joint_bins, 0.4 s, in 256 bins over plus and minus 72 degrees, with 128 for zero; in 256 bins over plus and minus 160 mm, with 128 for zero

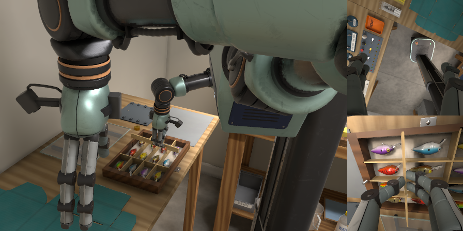R joints -34 42 120 26 -83 -49, 252 -400 71, -1 -15 -99, 34 93 -14, 0, tips 0 -7 145, 12 7 146, -12 7 146. L joints 11 117 140 -63 78 -46, 314 327 461, 0 0 -100, 0 -100 0, 126, tips 0 75 145, 12 -74 147, -12 -74 147. Torso joints 934. Base. Camera 204 697 763, 0 -89 -46, -100 -4 7

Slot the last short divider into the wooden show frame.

129 125 126 125 128 125 0 128 128 128 128 128 128 128 128 128 128 127 128 128 128 128 255 128 128 128 128 128 128 128 128 128 128 128 128 128
